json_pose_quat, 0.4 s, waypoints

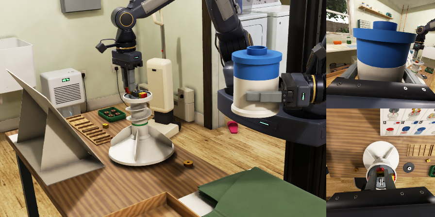R 517 -225 1000, 0 0 -100, 9 -100 0, 19. L 461 269 1091, 73 -68 0, -68 -73 0, 98. Base. Camera 1086 877 1356, -50 -80 -34, -83 55 -5
{"right": {"position": [0.517, -0.225, 1.000], "rotation": [0.001, 0.999, 0.044, -0.002], "gripper": 0.019}, "left": {"position": [0.461, 0.269, 1.091], "rotation": [0.259, 0.659, -0.259, 0.657], "gripper": 0.098}, "base": [0.000, 0.000, 0.000]}

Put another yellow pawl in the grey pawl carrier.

{"right": {"position": [0.517, -0.225, 0.989], "rotation": [0.001, 0.999, 0.046, -0.002], "gripper": 0.000}, "left": {"gripper": 0.088}}
